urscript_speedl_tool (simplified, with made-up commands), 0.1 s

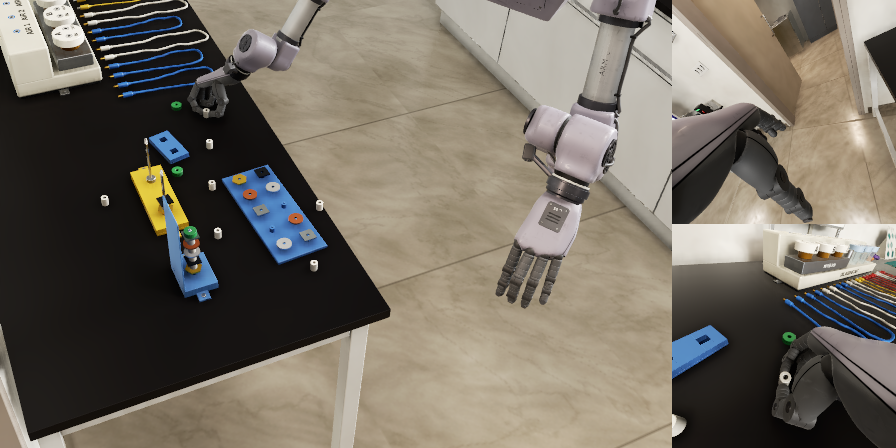R -252 1283 1663, -15 90 -41, -84 11 54, 5, tips 16 31 108, 22 58 108, 5 44 72, -11 40 65, -27 38 59. L 349 969 897, 0 100 0, 55 0 84, 96, tips 15 12 123, 26 -105 124, 5 -106 125, -16 -106 122, -40 -102 103. Base. Camera 1285, 4 70 71, 100 -5 0

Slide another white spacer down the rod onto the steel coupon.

right: speedl(in_tool([0.000, 0.000, 0.000, 0.00, 0.00, 0.00]), a=5)
right: rq_move(255)
right: set_thumb([-0.002, 0.013, -0.002])
right: set_index([0.000, -0.013, 0.000])
right: set_middle([0.000, 0.001, -0.018])
right: set_ring([0.000, 0.000, -0.017])
right: set_little([0.000, 0.000, -0.014])
left: speedl(in_tool([0.000, 0.000, 0.000, 0.00, 0.00, 0.00]), a=5)
left: rq_move(0)
left: set_thumb([0.000, 0.000, 0.000])
left: set_index([0.000, 0.000, 0.000])
left: set_middle([0.000, 0.000, 0.000])
left: set_ring([0.000, 0.000, 0.000])
left: set_little([0.000, 0.000, 0.000])
set_base([0.000, 0.000, 0.00])
